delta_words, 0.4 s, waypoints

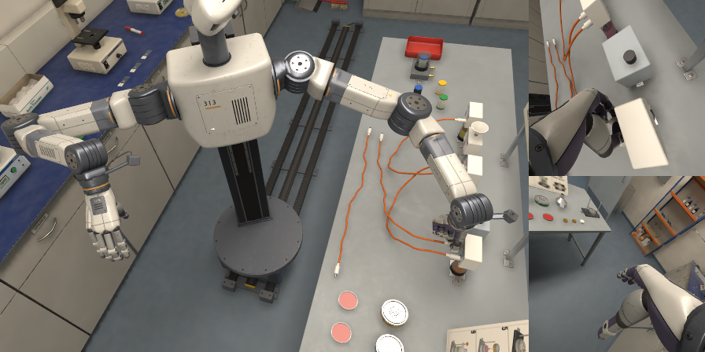R -439 812 474, 0 100 0, 20 0 -98, 96, tips 15 -12 123, 21 106 124, 4 106 125, -13 107 122, -28 104 102. L 435 1034 507, -5 91 -41, -10 -42 -90, 0, tips 16 -36 105, 18 -57 107, 7 -45 63, -10 -43 56, -22 -42 51. Base. Camera 1928, -8 78 61, 100 10 0

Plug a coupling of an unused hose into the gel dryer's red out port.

R right 1 near 1 tipaway 0 L right 16 up 1 near 6 ccw 4 tipleft 2 close 1t506474482i507526479m500500500r500500500l500500500 B500500500
